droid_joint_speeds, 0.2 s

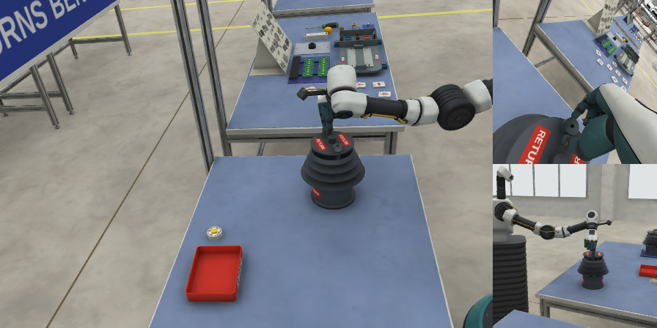R joints 63 25 46 -27 -107 80, 531 -564 226, -1 0 -100, -34 -94 0, 16, tips 15 26 124, 15 69 125, 6 44 74, -10 40 66, -21 39 60. Torso joints 344. Base. Camera 1222 418 923, -32 -77 -56, -88 46 -12

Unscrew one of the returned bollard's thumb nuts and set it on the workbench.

[0.00, 0.00, 0.00, 0.00, 0.00, 0.00, 0.88, 0.001, 0.012, -0.004, 0.000, 0.000, 0.000, 0.000, 0.000, 0.000, 0.000, 0.000, 0.000, -0.002, 0.000, -0.005, 0.000, 0.000, 0.000, 0.00]
